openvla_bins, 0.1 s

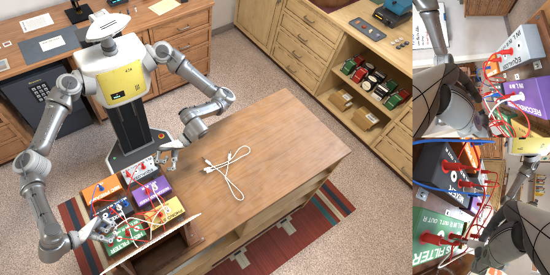R -355 377 1131, 79 42 44, 13 -82 55, 1, tips 18 39 122, 19 64 123, 7 49 68, -11 46 61. L -185 139 1245, -22 97 4, 97 22 -10, 12, tips 17 -31 122, 18 -71 123, 7 -47 79, -11 -44 71. Base. Camera 1288, 2 -55 -83

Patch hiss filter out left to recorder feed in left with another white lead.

128 129 130 128 128 128 0 128 128 128 128 128 128 128 128 128 128 128 128 131 124 123 128 131 131 29 128 128 128 128 128 128 128 128 128 128 128 128 128 128 128
